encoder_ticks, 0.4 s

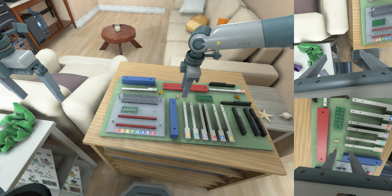R joints 104 30 -112 104 -81 72 -20, 590 -133 106, 0 1 -100, -100 0 0, 47. L joints 114 78 -95 133 -74 100 -124, 395 399 236, 0 0 -100, 0 -100 0, 128. Torso joints 666. Base. Camera 131 9 587, 64 6 -77, 9 -100 0
3230,2391,773,3231,1121,2871,1820,47,3347,2940,967,3557,1210,3189,633,128,666,0,0,2048

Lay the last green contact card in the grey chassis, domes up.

3192,2501,747,3165,1097,2863,1658,47,3346,2940,967,3557,1209,3188,632,128,667,0,0,2048
